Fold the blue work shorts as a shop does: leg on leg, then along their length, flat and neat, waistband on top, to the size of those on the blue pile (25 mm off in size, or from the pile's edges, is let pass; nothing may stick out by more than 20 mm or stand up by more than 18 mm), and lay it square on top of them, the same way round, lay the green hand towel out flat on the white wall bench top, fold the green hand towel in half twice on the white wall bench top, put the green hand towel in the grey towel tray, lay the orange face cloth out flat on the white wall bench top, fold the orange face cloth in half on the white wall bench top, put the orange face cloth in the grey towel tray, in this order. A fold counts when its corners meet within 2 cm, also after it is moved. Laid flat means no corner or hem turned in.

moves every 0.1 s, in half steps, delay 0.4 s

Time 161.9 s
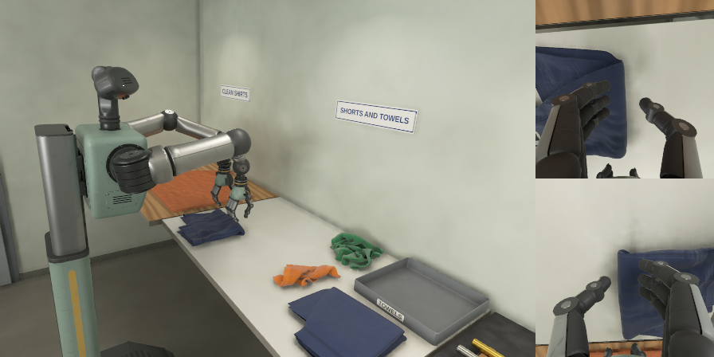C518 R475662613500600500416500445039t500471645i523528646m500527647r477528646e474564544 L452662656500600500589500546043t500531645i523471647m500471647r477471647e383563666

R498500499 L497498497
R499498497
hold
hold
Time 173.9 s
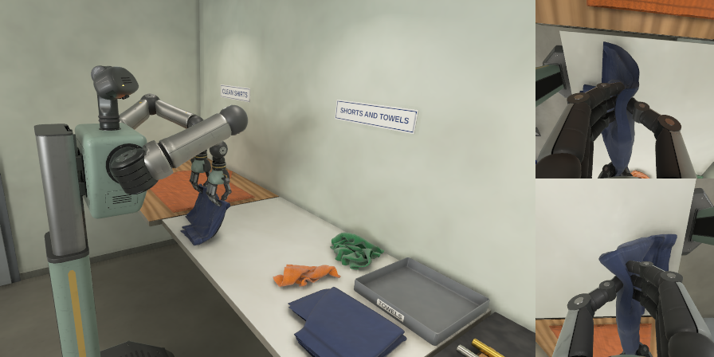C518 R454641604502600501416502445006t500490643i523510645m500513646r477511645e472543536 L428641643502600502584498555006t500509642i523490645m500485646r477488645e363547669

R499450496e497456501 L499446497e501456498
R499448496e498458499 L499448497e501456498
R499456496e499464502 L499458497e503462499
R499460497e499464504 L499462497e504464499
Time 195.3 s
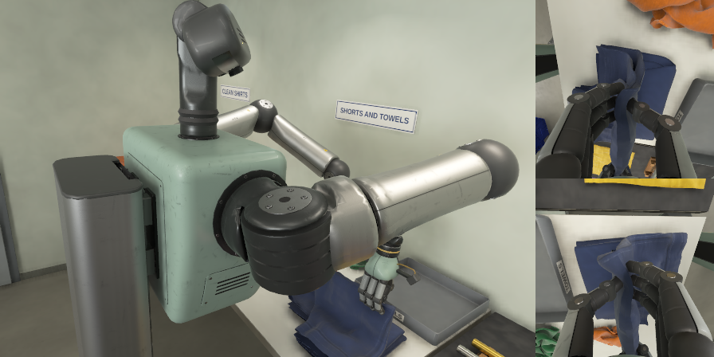C518 R577646442494600496421493439006t500490643i523510645m500513646r477510645e584536381 L549646478493600495579508561006t500509642i523490645m500485646r477489645e496535510

R512516509 L512514509
R514516509499500502500 L511516510499500502500
R512518509497500501500 L511518510499500502500
R512518509497500501500 L513518511499500502500
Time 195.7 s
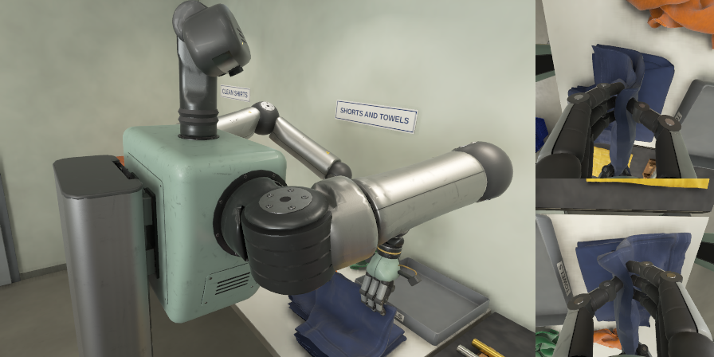C518 R579648443493600494421491439006t500490643i523510645m500513646r477510645e584538383 L550648480493600495579509561006t500509642i523490645m500485646r477489645e496537510

R514518509499500502500 L513518511499500502500
R514518509499500502500 L513518511497500501500
R512520509497500501500 L513518511497500501500
R512518509 L511518510499500502500
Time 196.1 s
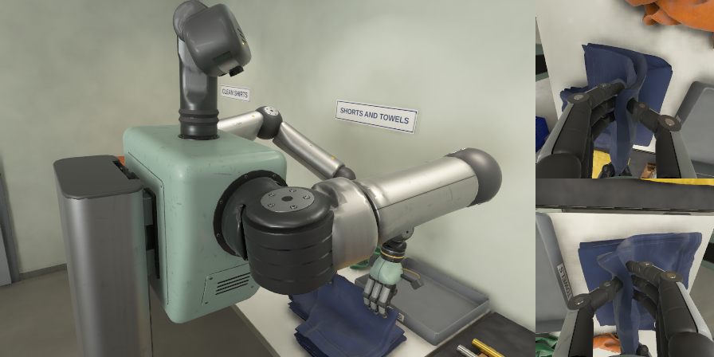C518 R582652446492599493422489439005t500490643i523510645m500513646r477510645e583541386 L553652482491599493578511561006t500509642i523490645m500485646r477489645e499540508

R512518509499500502500 L511518510499500502500
R512518509499500504500 L511518510499500502500
R514518509 L512518509499500502500
R512520509499500502500 L512520509499500502500
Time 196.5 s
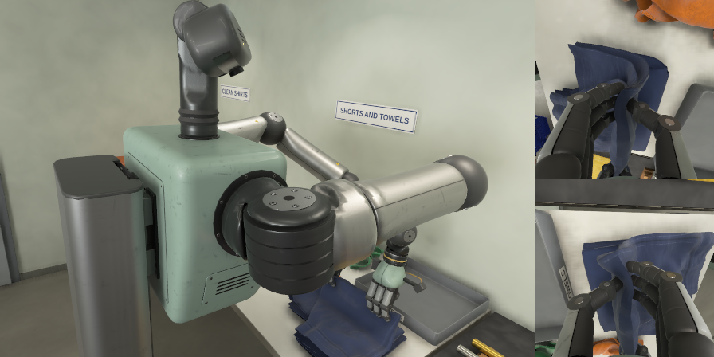C518 R585657448490599491422487439005t500490643i523510645m500513646r477510645e581545390 L557656485490599492578513561006t500508642i523490645m500485646r477489645e502543506

R512520509497500501500e482538527 L514520509497500501500e518532481
R510518508497500501500e480540527 L512518509497500501500e514536486
R509518505e480538525 L507518509
R509514505499500502500e479532522 L506516506499500502500
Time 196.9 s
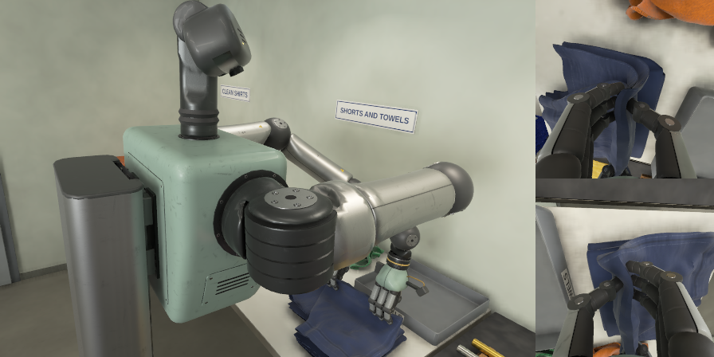C518 R588661451488599491422485439005t500490643i523510645m500513646r477510645e578550395 L560661487488599491578515561006t500508642i523490645m500485646r477489645e505547503

R505512504e481530523 L507512505
R504510501 L503510503
R503504499 L501504503500500500500
R499504497 L500504500
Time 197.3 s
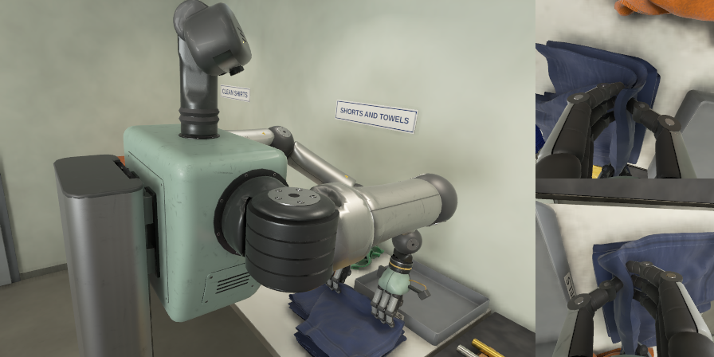C518 R591666453487598489422483439005t500490642i523510645m500513646r477511645e575557399 L562665489487599489578517560006t500508642i523490645m500485646r477489645e508553500

R499502497
R499500497 Le503516497
L496498501500498500500
hold
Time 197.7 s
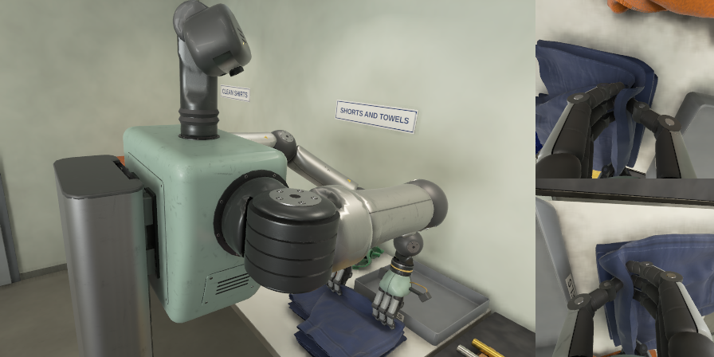C518 R592668454486598489423482439005t500490642i523510645m500513646r477511645e573560402 L564668490486598489578518560006t500508642i523490645m500485646r477489645e509555498

hold
L499498497
hold
hold
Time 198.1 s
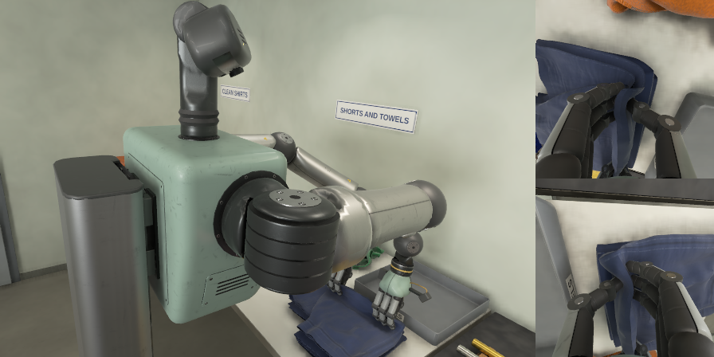C518 R592668454486598489423482439005t500490642i523510645m500513646r477511645e572561402 L564668490486598489577518561006t500508642i523490645m500485646r477489645e509557498

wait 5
R499500497t500508497i500496499m500493498r500496499 L498500499t500493497i500503499m500508498r500505499
R501502498501500498500t500502499i500500501m500497499r500499500 L498502499503500499500t500499500i500499500m500505499r500501500
R501502498t500493502i500506501m500502500r500505501 L498502499503500497500t500508502i500494501m500499500r500495501
R501502498503500497500i500504501r500504501 L499500502t500508503i500495502m500500499r500497501
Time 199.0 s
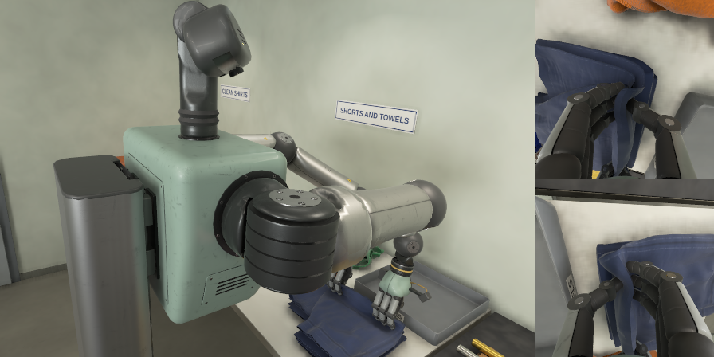C518 R592668454486598489422482439005t500490642i523510645m500513646r477511645e572561402 L564668490486598489577518561006t500508642i523490645m500485646r477489645e509557498

R503500499t500490502i500508500m500505500r500507500 L501500503501500496500t500512502i500492501m500496499r500493500
R503500499503500497500i500503500m500502500r500503500 L502502501t500508502i500497501m500499500r500498500
R499500502t500492501i500505500m500504500r500505500 L502500501503500497500t500510501i500496500m500496500r500496500
R500498500501500496500t500497500i500502500m500502500r500502500 L502498501t500505500i500499500m500498500r500498500
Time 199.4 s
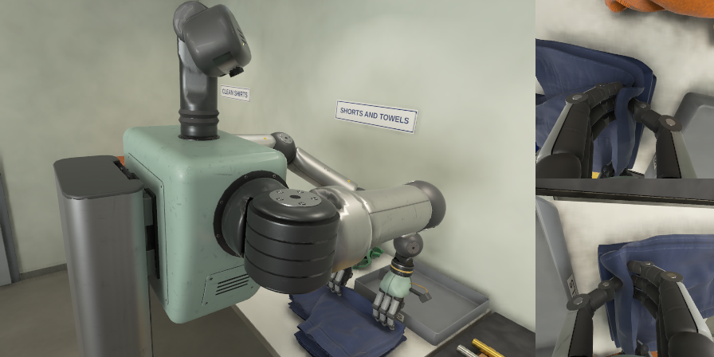C518 R593669454487599489422483439010t500487643i523513646m500515646r477513646e572561402 L564668490487599490578516561010t500512643i523487646m500484647r477486646e509557499

R500498500501500496500t500496500i500505500m500505500r500505500 L502496501503500497500t500504500i500495500m500495500r500495500
R502498501503500497500t500499500i500502500m500502500r500502500 L502498501t500499499i500498500m500498500r500498500
R502498501t500496500i500505500m500505500r500505500 L502498501501500496500t500502500i500495500m500495501r500495500
R502498501503500497500t500498500i500502500m500502500r500502500 L502498501501500496500t500501500i500498500m500498500r500498500
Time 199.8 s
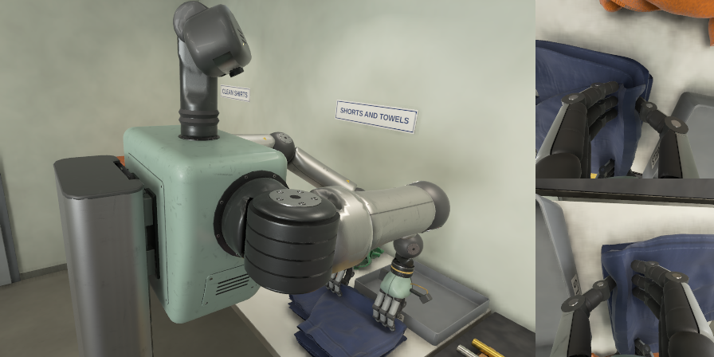C518 R594669455490599491422487439023t500478645i523519646m500519646r477519646e573561401 L565669491489599492578514561025t500523645i523482647m500481646r477482647e508557499

Rt500495500i500505500m500505500r500505500 L501498503503500497500t500504500i500495500m500495500r500495500
R501498498501500496500t500498500i500502500m500501500r500501500 L502498501t500501500i500499500m500499500r500499500
R502498501503500497500t500496500i500504500m500504500r500504500 L502498501503500497500t500504500i500496500m500496500r500496500
R502498501t500498500i500501500m500501500r500502500 Lt500501500i500499500m500499500r500499500
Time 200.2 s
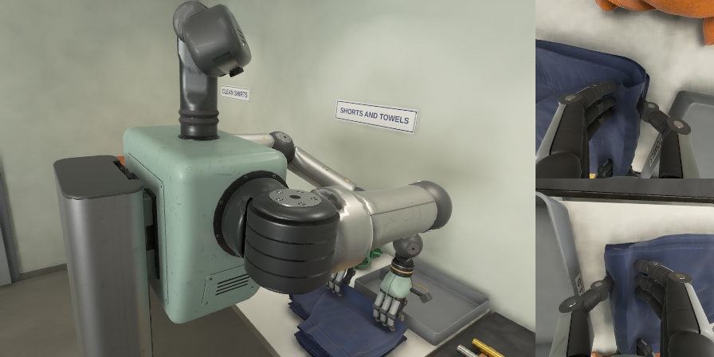C518 R595669456491599493422489439029t500476645i523522646m500523647r477523646e574560400 L566669492491599493578511561029t500524645i523478647m500478647r477478647e508557500

R502498501501500496500t500495500i500504500m500505500r500505500 L500498500501500496500t500505500i500495500m500496500r500496500
R500498500501500496500t500493500i500507500m500507500r500507500 L502498501t500507500i500493500m500493500r500493500
Rm500506500
R499498497
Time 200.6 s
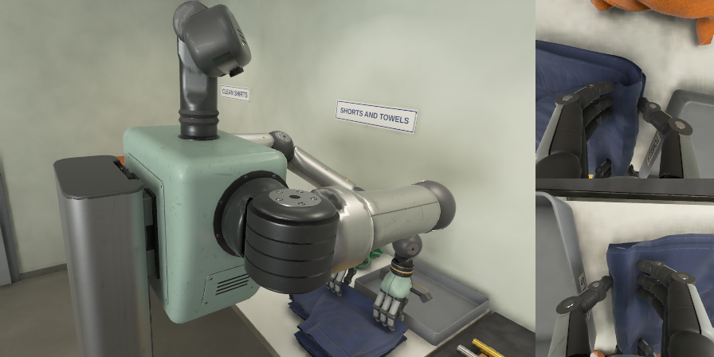C518 R596669456493600495421492439036t500472645i523526646m500526647r477526647e575560399 L567669492493600495578508561035t500527645i523475647m500474647r477474647e508556500

hold
hold
hold
hold
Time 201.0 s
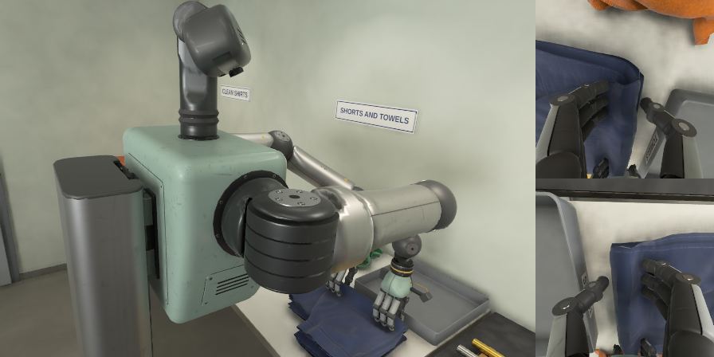C518 R596669457495600495421493439048t500467645i523532646m500532647r477532647e575560399 L567668493494600495579507561047t500533645i523468647m500468647r477468647e507556501

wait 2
R499496497 L498496499
R499494497 L498492499
R497488497 L498486499
R497482497 L496482499
R499478497 L497480497
R499474497t500502500i500499500m500498500r500498500 L499476497t500498500i500502500m500502500r500502500
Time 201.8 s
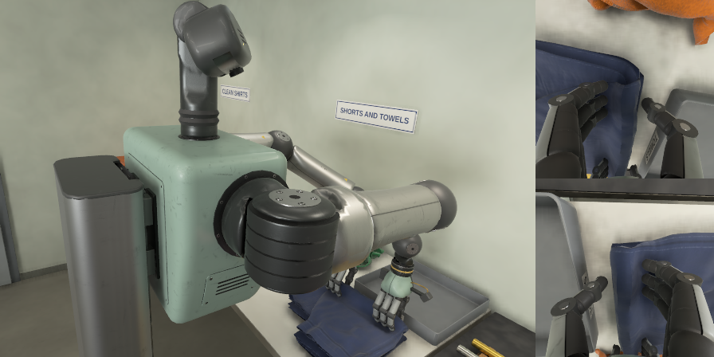C518 R596669457495600495421493439049t500465645i523533646m500533647r477533647e575560399 L567668493494600495579507561049t500534645i523467647m500467647r477467647e507556501

R497476497t500505500i500495500m500495500r500495500 L498478499t500494500i500506500m500505500r500505500
R497480497t500509500i500492500m500491500r500492500 L498482499503500499500t500491500i500509500m500509500r500509500
R499486497503500499500t500511500i500489500m500489500r500489500 L498488499t500489500i500511500m500511500r500511500
R501492496503500497500t500511500i500489500m500489500r500489500 L498492499503500497500t500495500i500501500m500504500r500504500
